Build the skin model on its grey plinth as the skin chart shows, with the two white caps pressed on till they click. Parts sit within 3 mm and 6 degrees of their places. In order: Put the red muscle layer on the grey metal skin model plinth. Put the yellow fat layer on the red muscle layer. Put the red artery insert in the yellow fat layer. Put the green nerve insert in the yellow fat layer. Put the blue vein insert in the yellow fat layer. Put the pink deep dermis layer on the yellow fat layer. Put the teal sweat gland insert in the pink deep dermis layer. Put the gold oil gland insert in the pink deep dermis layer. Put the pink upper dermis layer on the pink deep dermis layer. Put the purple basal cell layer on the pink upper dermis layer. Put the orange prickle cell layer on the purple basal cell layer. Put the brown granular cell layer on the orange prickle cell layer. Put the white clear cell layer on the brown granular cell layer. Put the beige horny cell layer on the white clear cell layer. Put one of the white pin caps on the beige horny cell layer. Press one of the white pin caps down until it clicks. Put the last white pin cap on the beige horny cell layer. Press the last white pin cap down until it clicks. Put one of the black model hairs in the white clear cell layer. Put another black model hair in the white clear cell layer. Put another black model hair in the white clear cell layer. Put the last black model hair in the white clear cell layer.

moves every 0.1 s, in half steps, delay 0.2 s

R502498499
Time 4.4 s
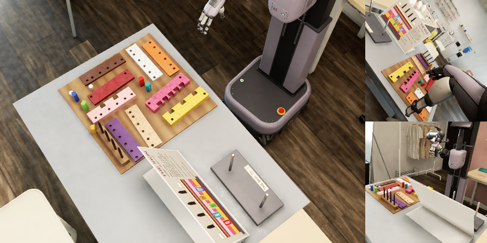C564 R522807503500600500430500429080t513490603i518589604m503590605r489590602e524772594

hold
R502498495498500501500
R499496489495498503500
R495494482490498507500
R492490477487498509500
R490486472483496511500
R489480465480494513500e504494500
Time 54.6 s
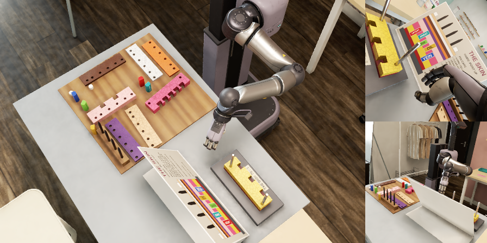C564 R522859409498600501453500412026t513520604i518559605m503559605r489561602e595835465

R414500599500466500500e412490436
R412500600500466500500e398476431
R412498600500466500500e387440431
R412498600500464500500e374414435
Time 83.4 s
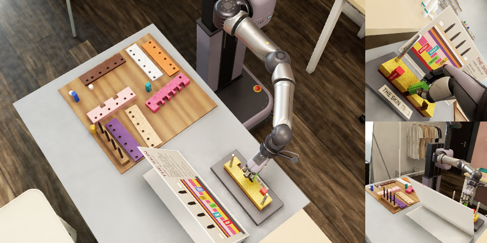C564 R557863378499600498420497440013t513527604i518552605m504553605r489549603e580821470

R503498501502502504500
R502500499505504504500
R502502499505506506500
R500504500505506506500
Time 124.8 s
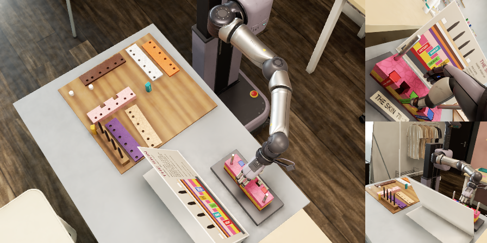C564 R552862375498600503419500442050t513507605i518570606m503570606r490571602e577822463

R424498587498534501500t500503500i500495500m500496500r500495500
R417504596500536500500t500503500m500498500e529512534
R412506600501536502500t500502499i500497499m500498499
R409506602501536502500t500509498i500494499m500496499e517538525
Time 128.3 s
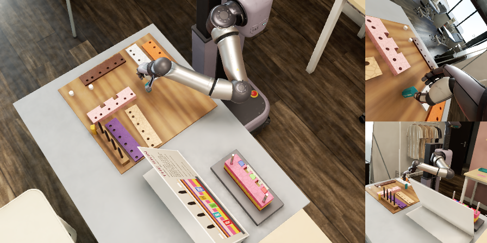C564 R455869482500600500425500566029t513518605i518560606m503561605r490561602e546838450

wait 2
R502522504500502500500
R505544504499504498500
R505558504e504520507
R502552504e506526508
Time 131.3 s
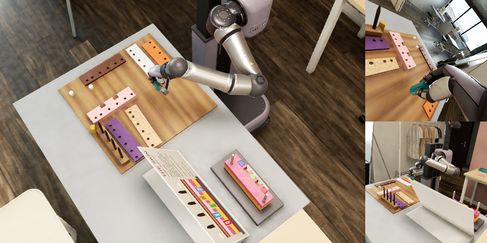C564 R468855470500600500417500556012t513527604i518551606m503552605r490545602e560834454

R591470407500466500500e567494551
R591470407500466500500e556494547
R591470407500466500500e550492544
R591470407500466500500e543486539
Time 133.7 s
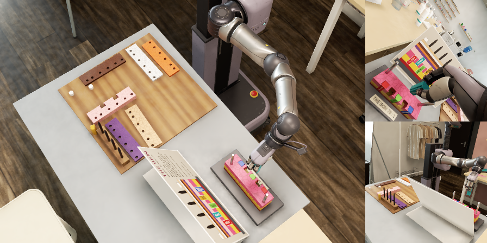C564 R558839374498600498420497440012t513527604i518551606m503552605r490545602e577817463

R507576496500500500500
R501542502
R500518504
hold
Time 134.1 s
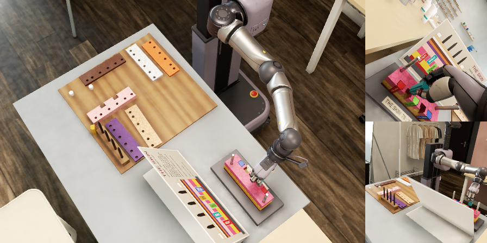C564 R561855370498600498420497440012t513527604i518551606m503552605r490545602e574824461

hold
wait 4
R500496504
hold
R500496504
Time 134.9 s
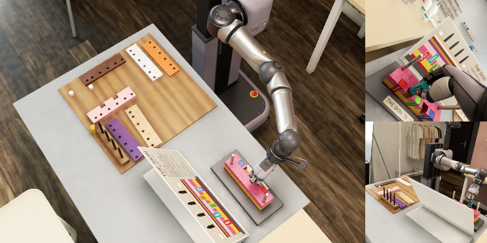C564 R561856370498600498420497440012t513527604i518551606m503552605r490545602e574825461

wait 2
R502502504
R505508504
R505510504
R504508503
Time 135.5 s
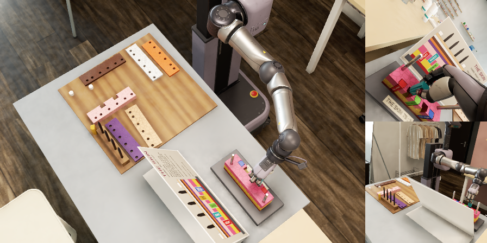C564 R561856370498600498420497440012t513527604i518551606m503552605r490545602e574825461

R501508502
R501508502
hold
hold
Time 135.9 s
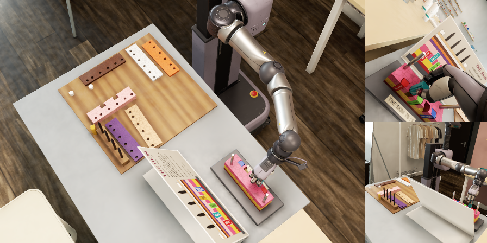C564 R562858370498600498420497440012t513527604i518551606m503552605r490545602e574826461

hold
R500504504498502501500
R500510504498504501500
R503518505496504502500
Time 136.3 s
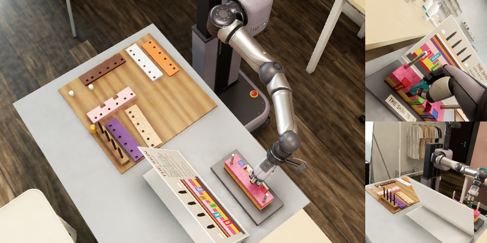C564 R562859370498600498420497440012t513527604i518551606m503552605r490545602e574827461

R502522504e501524502
R502522504498502501500e501520502
R501516502
R501508502
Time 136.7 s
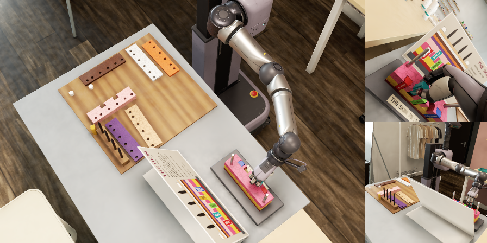C564 R562863371497600496419496442012t513527604i518551606m503552605r490545602e575829462

hold
hold
hold
hold
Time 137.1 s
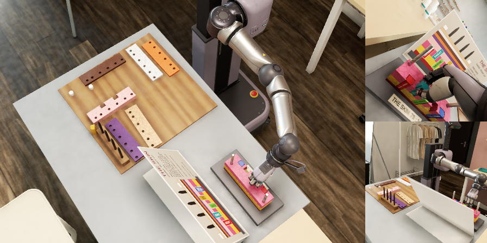C564 R562865371497600496419496442012t513527604i518551606m503552605r490545602e575830462

hold
Rt500507498i499495498m500498499
R502496504t499500500i500499500m500499500
Rt500498500i500502500m500502500r500502500
Rt500497500i500503500m500503500r500503500
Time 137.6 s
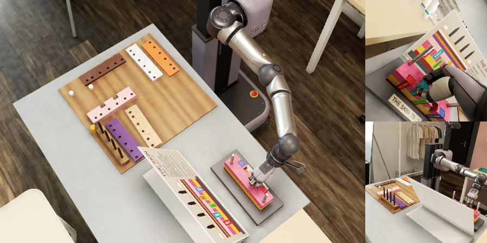C564 R562865370497600496419496442013t512526604i518551606m503552605r490545602e575830462

Rt501497500i500504500m500504500r500505500
Rt500495500i500507500m500506500r500508500
Rm500504500r500508500
Ri500503499r500509500
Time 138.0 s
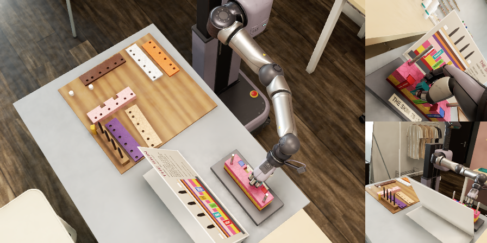C564 R562865371497600496419496442020t513523605i518555606m503556605r490549602e575830462

hold
hold
hold
hold
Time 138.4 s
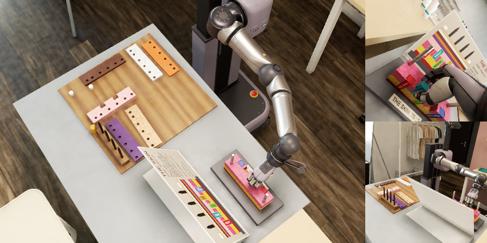C564 R562865371497600496419496442027t512519605i518559605m503559605r490559602e575830462

R499466503
R499432503
R497394504
R491378509t500499500i500501500m500502500r500502500e496444493
R467384527500502500500e509456504
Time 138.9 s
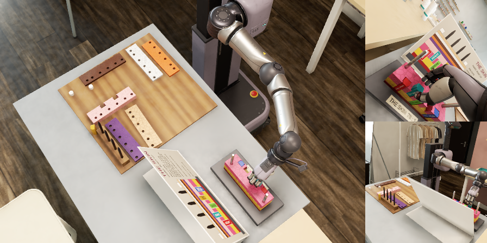C564 R562858370497600496419496442027t512519605i518559605m503559605r490559602e575828462

R439408548500506500500e525478518
R415448567500508500500e541502535
R400482577500510500500
R392506582502512499500e531526533
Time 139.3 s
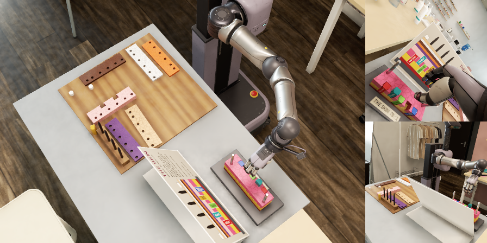C564 R555840375497600496417496444029t512519605i518560605m503561605r490561602e576820462

R387512582502512499500e522526525
R383514579502512499500e513522516
R383514577501512502500e506514508
R381514574501512502500e495510496
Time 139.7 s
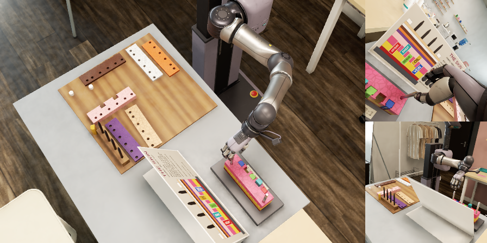C564 R536840389498600497414497449029t512519605i518560605m503561605r490561602e583823469

R382514571503512501500e490508489
R380514568502512499500e480506479
R378514564502512499500e470500468
R377512562500510500500e463496463
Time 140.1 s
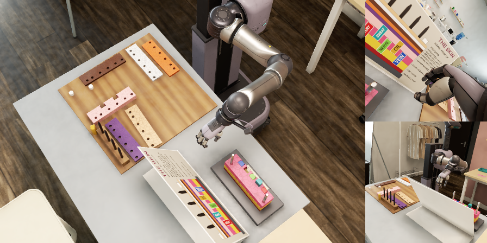C564 R515843402498600498411497455029t512519605i518560605m503561605r490561602e583825469

R375512559500510500500e453494457
R374510557501512502500e441492452
R372512553501512502500e430490449
R372512549500512500500e427488450
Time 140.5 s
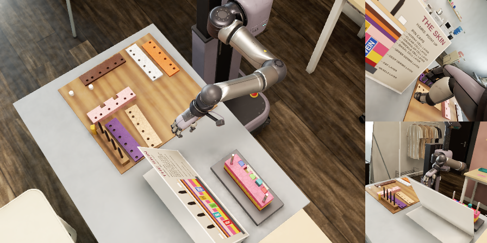C564 R496845411499600498408498460029t512519605i518560605m503561605r490561602e576825463

R371512547500512500500e415486450
R371512543500512500500e405486453
R370514541500510500500e398490456
R368512537500510500500e388490464
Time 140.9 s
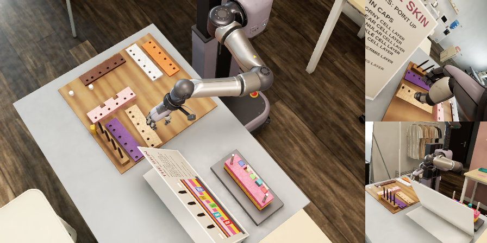C564 R470848421499600499405499468029t512519605i518560605m503561605r490561602e563822454

R367512536500510500500e383494471
R367512531500512500500
R367512527500512500500
R367512522500512500500
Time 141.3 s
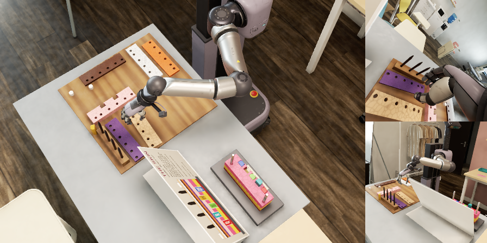C564 R450850427500600499404500473029t512519605i518560605m503561605r490561602e544821447

R366512520500510500500e368500511
R366512520501510502500e364506521
R370518519498510501500e373508533
R390542515498510501500e392514534
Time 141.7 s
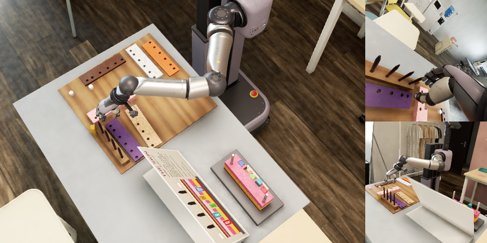C564 R423853432501600500402501481029t512518605i518560605m503561605r490561602e521819446

R420568511
R455578505
R485568501
R499542498
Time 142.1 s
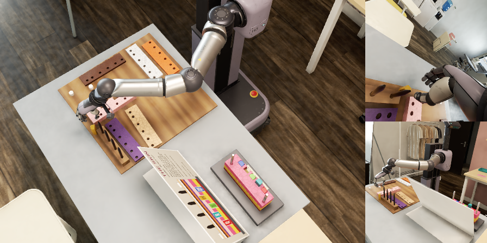C564 R404862434501600500401501486029t512518605i518560605m503561605r490561602e501821452

R504518500
R503504501
hold
hold
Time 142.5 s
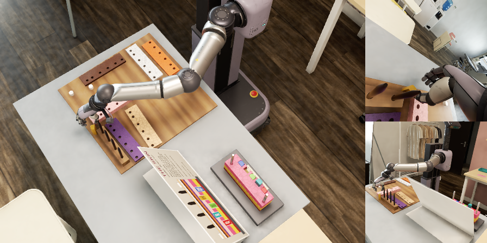C564 R403869434500600500401500486029t512519605i518560605m503561605r490561602e499824453

hold
hold
hold
R504498498
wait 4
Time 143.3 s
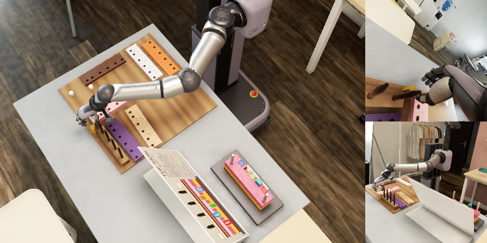C564 R403869434500600500401500486029t512518605i518560605m503561605r490561602e499824453

R502504504493502499500
R502510504483504498500
R502516504476504497500
R502518504474504498500
R500522504476504497500
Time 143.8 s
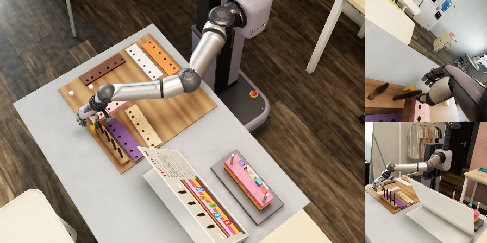C564 R403870434501600496401500487029t512518605i518560605m503561605r490561602e499823453

R500526504478504498500
R501536502486502498500
R501540502e494512505
R503530501e495514503
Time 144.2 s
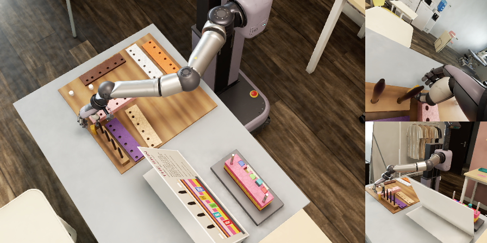C564 R403874434502598482401500489029t512518605i518560605m503561605r490561602e499821453

hold
hold
Rt500505500i500497500m500496500r500497500
Rt500512500i500489500m500488500r500489500
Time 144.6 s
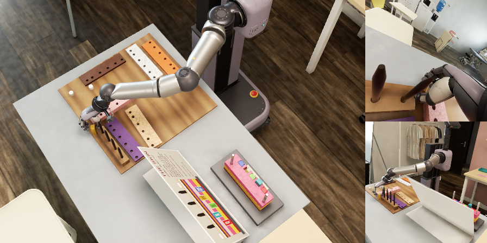C564 R403880434502597478401500490029t512518605i518560605m503561605r490561602e498823454

Ri500489500m500488500r500489500
Rt501503500i500499500m501499500r500494500
Rt501507498i500498499m501500499r500496500
Rt501513495i499496498m501498498
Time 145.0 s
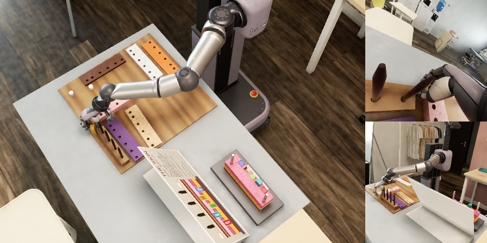C564 R403880434502597478401500489014t512526605i518553606m503552606r490553602e498823454

Rt501514495i499493498m500496498
Ri499491498m500494498r500498500
Ri500491497
hold
